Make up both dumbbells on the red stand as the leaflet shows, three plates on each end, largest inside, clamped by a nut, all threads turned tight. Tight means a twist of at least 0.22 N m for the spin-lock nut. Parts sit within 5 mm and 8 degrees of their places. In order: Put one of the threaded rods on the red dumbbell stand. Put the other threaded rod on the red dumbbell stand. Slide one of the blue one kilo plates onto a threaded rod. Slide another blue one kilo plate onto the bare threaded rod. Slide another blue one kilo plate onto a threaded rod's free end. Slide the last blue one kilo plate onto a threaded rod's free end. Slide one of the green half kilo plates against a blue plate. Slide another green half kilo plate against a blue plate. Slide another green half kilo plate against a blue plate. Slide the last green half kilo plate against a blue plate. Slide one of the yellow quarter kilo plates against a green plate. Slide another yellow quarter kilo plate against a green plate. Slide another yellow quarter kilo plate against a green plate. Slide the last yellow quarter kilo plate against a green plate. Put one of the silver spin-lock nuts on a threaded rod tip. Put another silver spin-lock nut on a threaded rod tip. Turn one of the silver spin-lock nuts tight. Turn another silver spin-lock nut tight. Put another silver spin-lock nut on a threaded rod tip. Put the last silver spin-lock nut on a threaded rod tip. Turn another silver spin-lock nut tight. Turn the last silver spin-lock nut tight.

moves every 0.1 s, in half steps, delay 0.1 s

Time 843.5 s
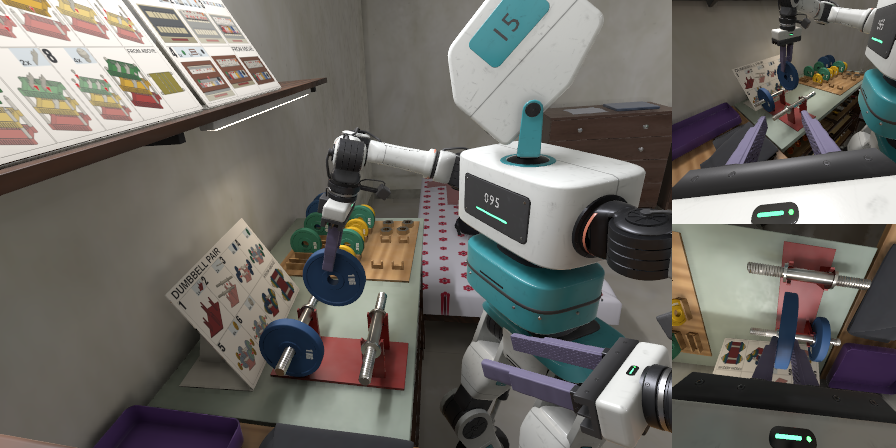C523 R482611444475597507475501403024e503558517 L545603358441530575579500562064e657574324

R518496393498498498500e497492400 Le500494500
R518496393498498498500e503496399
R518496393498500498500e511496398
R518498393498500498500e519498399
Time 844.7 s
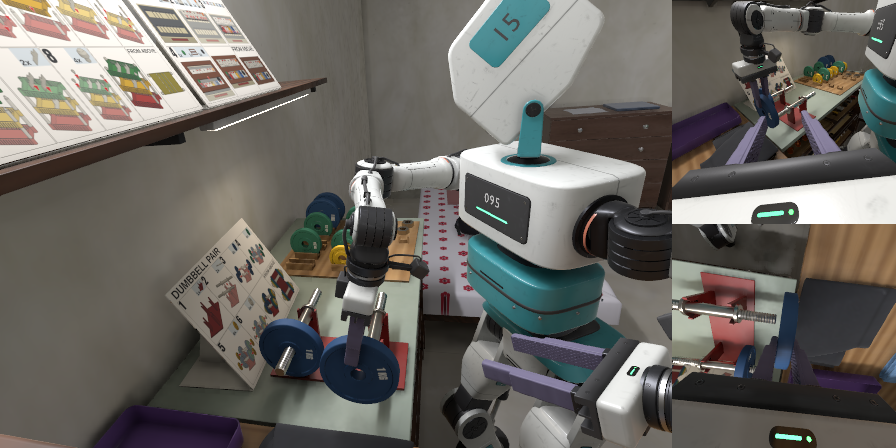C523 R491630389480598505477500403024e511566461 L545603358441530575579500562064e657573324

R502548500
R502518500
R500500502
hold
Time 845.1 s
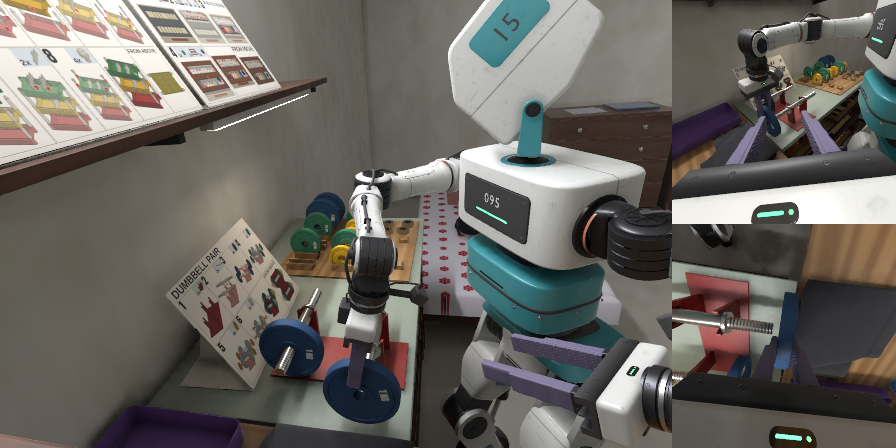C523 R491640389481598505477500403024e510573461 L545603358441530575579500562064e657573324

hold
hold
R505492508
R508492515
R508492521
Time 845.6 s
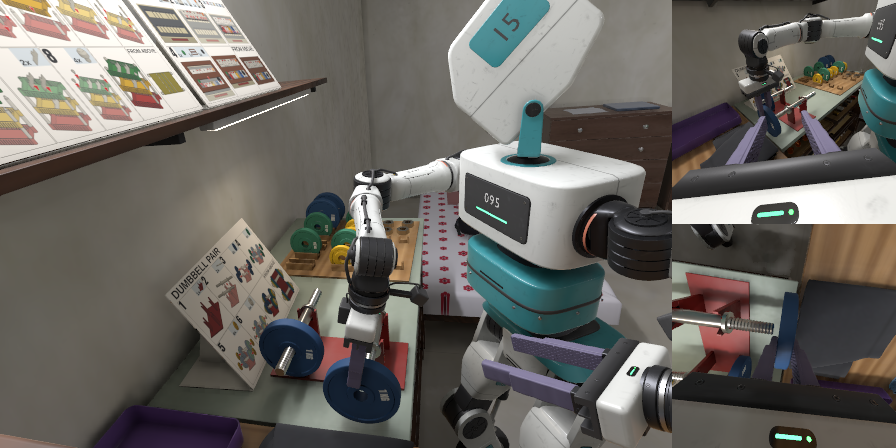C523 R491640390481598505477500403024e510573462 L545603358441530575579500562064e657573324

R507492523
R506494521
R506494517
R505494509
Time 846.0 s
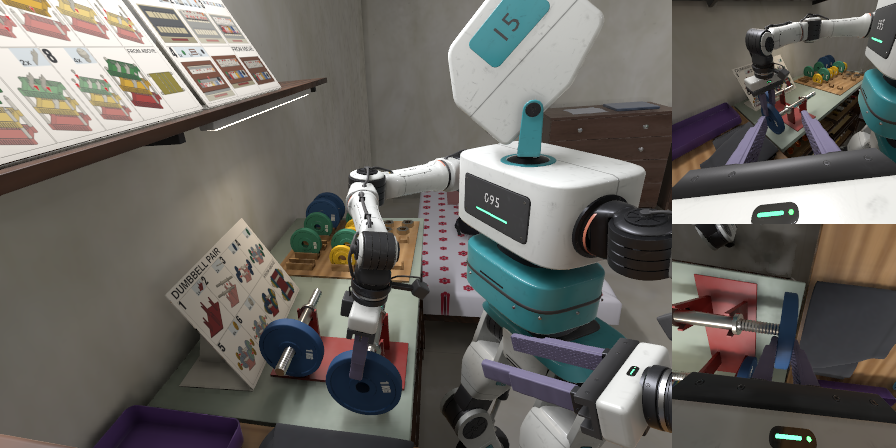C523 R493640394481598505477500403024e507572466 L545603358441530575579500562064e657573324

hold
hold
R506494517
R510492535
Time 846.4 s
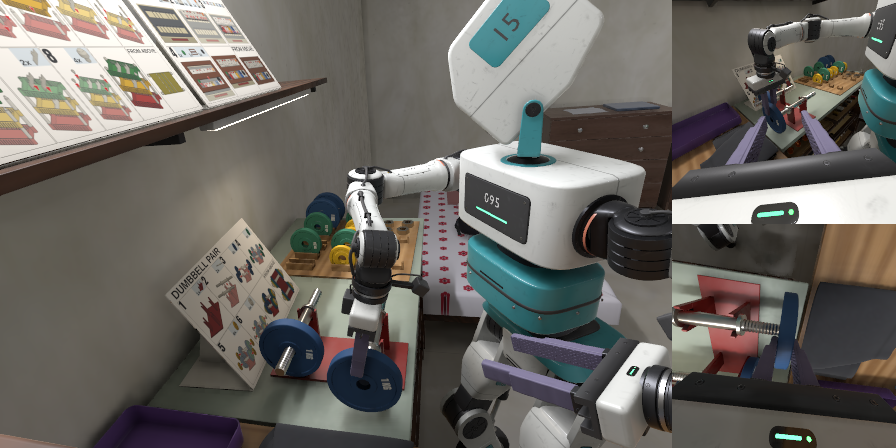C523 R493640396481598505477500403024e506572468 L545603358441530575579500562064e657573324

R511492547
R514492551
R516494553
R514494551
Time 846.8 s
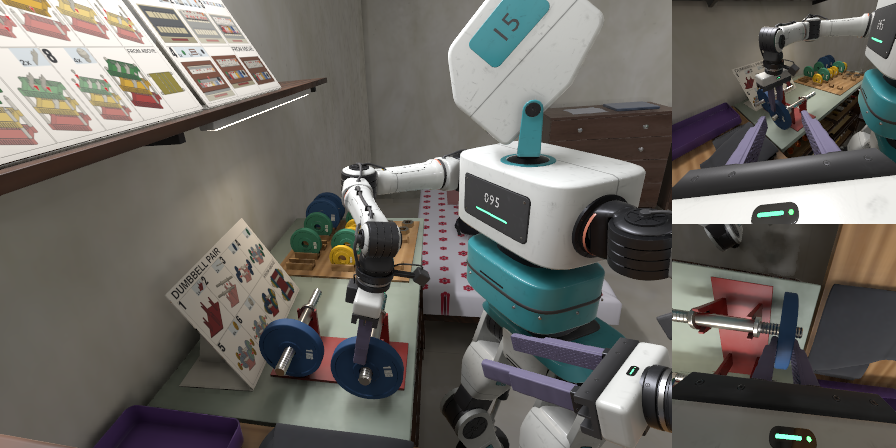C523 R495640405481598504477500403024e503572477 L545603358441530575579500562064e657573324

R510494539
R507500523502500500512
R503500510
hold
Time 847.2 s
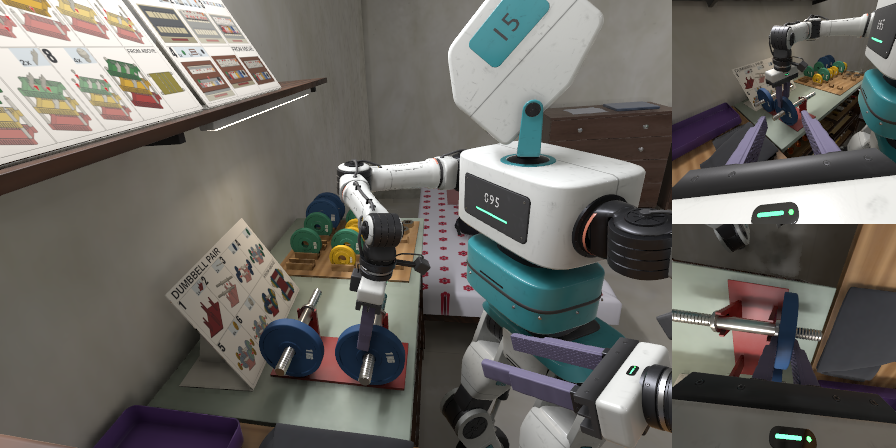C523 R497640413481598504477500403024e501572485 L545603358441530575579500562064e657573324

hold
hold
hold
hold
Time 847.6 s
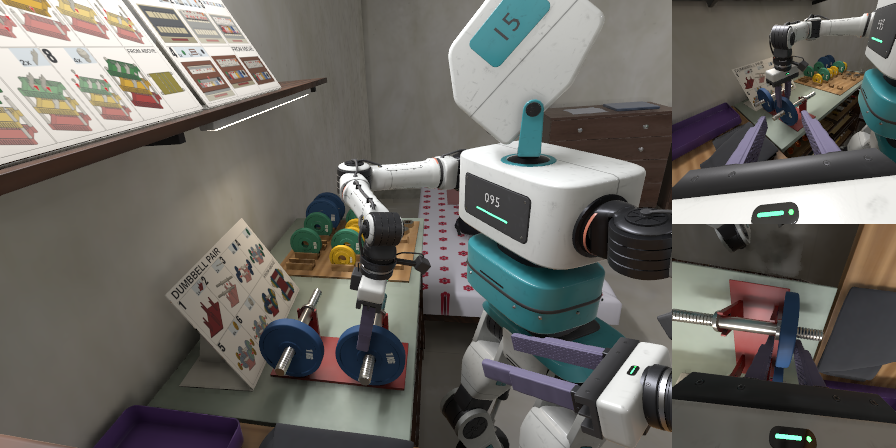C523 R497640414481598505477500403036e501572485 L545603358441530575579500562064e657573324

hold
R502502500
hold
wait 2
R504480500
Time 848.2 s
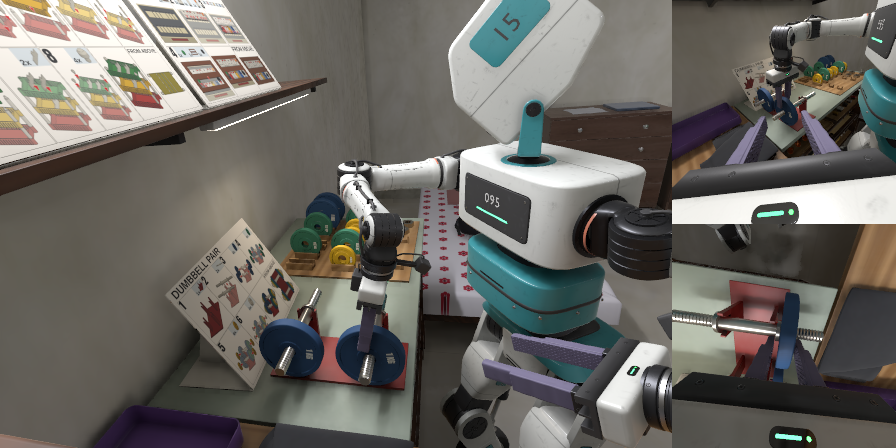C523 R498640414481598505477500403036e501572485 L545603358441530575579500562064e657573324

R508456499500500500512
R512428499e506458499
R514412502e508448501
R510424521
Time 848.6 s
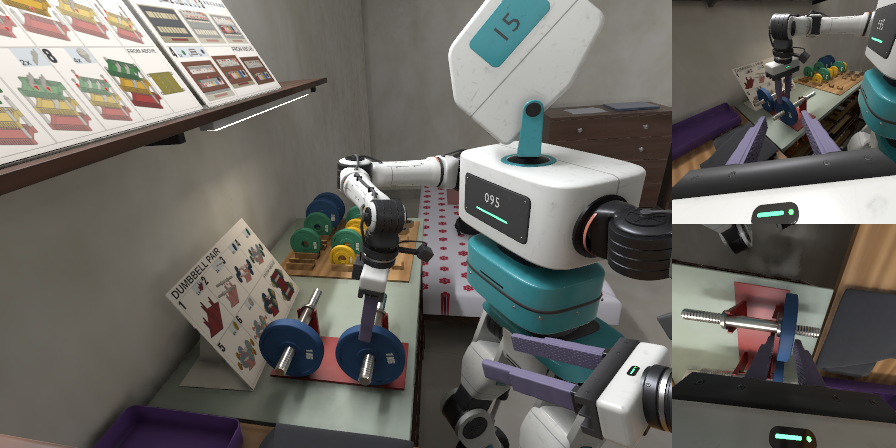C523 R499631414481598505477500403036e501567485 L545603358441530575579500562064e657573324

R501450546
R490476576
R487492596
R487502604
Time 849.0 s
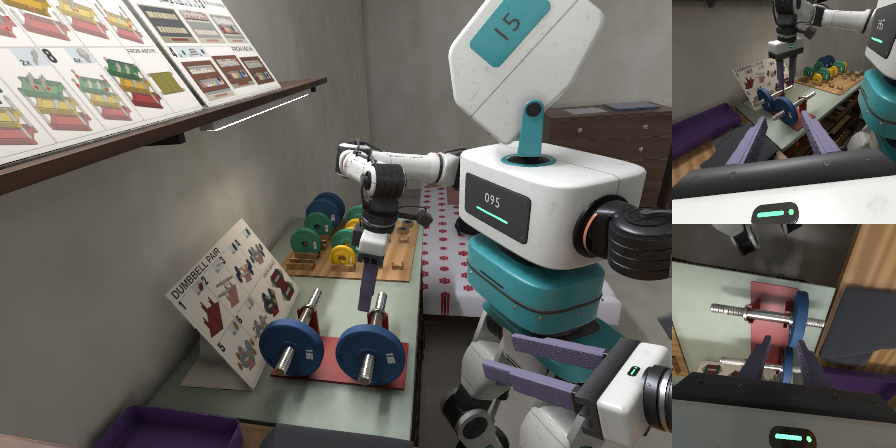C523 R500619423480598505477500403048e501561494 L545603358441530575579500562064e657573324

R488506606e506510606
R488506606502502500500e514510607
R488506606e522512604
R488506606e532510605
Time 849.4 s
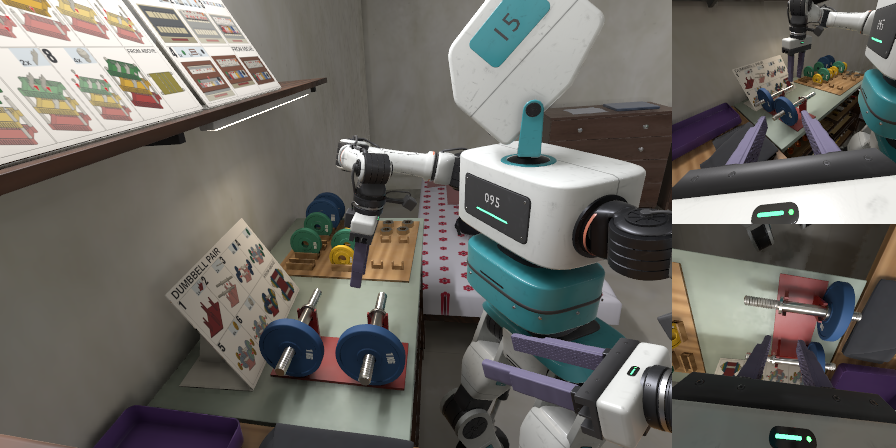C523 R497620446480598504476499403048e502564518 L545603358441530575579500562064e657573324

R488506606
R488506606502500502500
R490506606
R490506606502502504500
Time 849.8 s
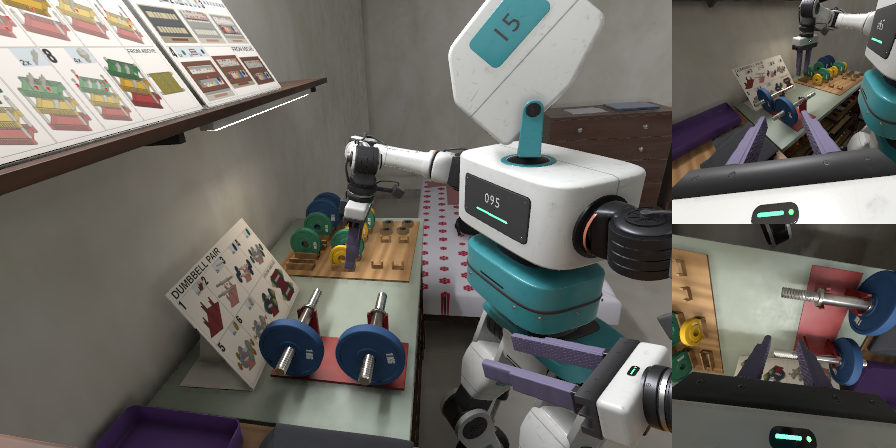C523 R494621470479598505476500403048e511567541 L545603358441530575579500562064e657573324

R490506606
R492504608504502504500
R492504608505500506500
R492506606503500506500
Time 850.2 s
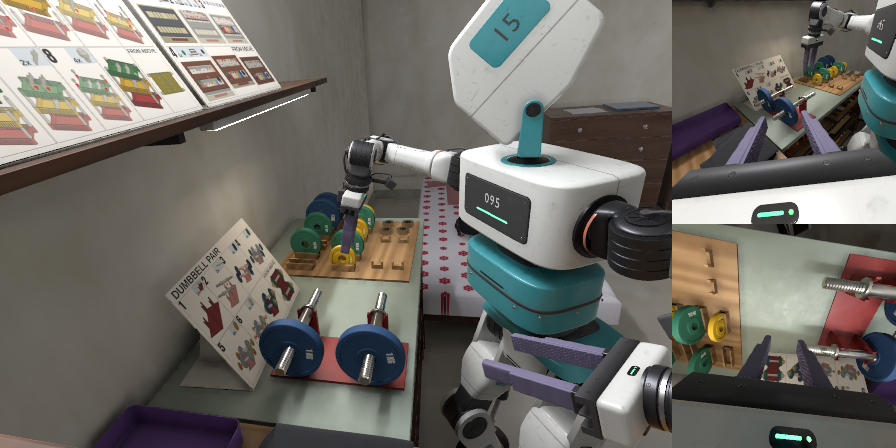C523 R492622494477597506475500403048e527572560 L545603358441530575579500562064e657573324

R492506608503502506500
R494504607505502508500
R496504607505500509500
R496504607503500510500
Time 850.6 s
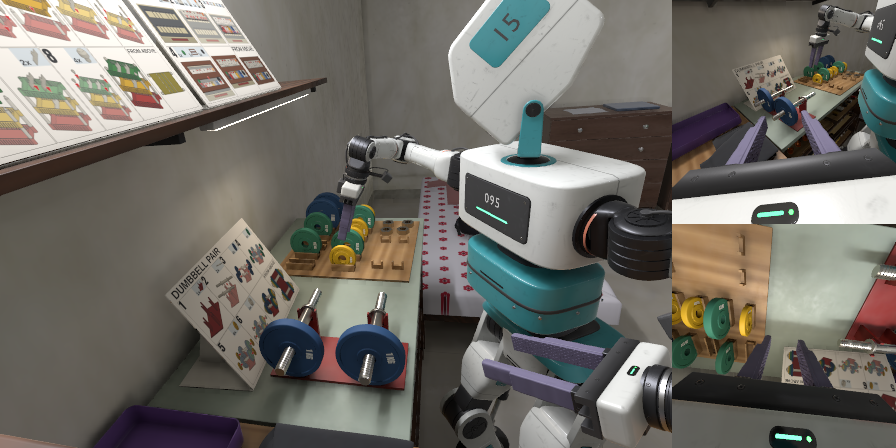C523 R490623517472596507475500403048e549577573 L545603358441530575579500562064e657573324

R496504607503502512500e599522519 Le502500500
R498504607505502511500e592526512
R498504605503500512500
R500504607503500512500
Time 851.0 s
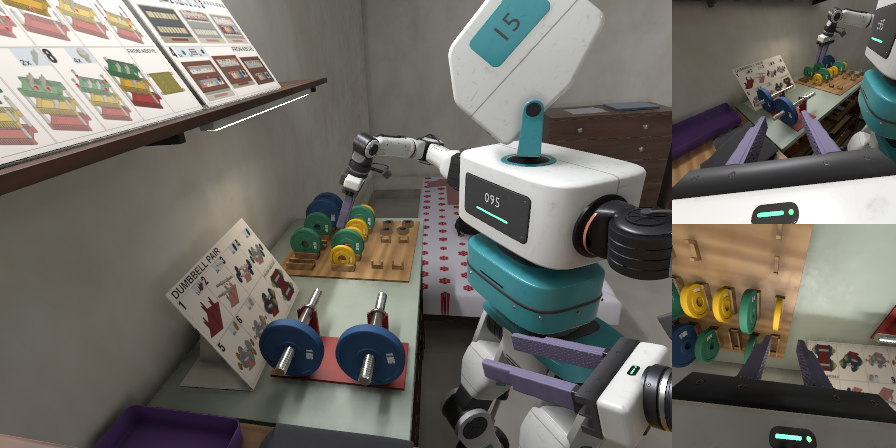C523 R489624541464593510475500403048e571582578 L545603358441530575579500562064e657574324

R500502609506502513500
R500502607506502515500e571520490
R500502607506500515500e561526487
R502504606504500516500e553524486
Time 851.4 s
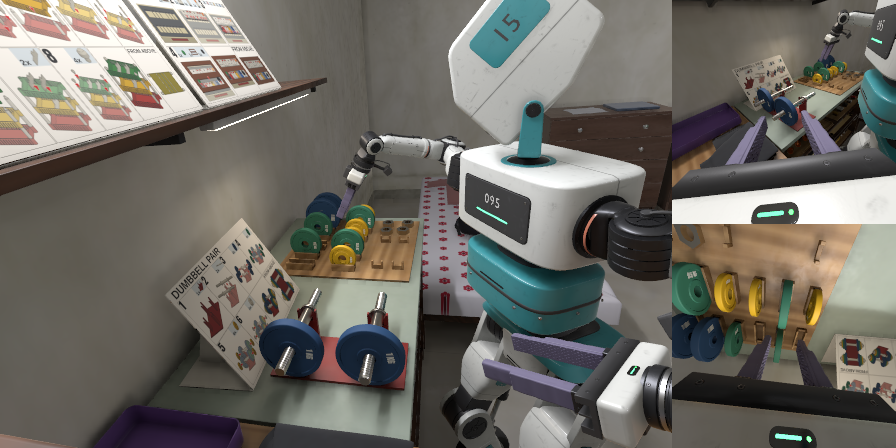C523 R489625565455589512474500403048e589585577 L545603358441530575579500562064e657573324

R504504608504502516500
R504502608506502517500
R504502606506502519500
R506502606506502519500e525526487
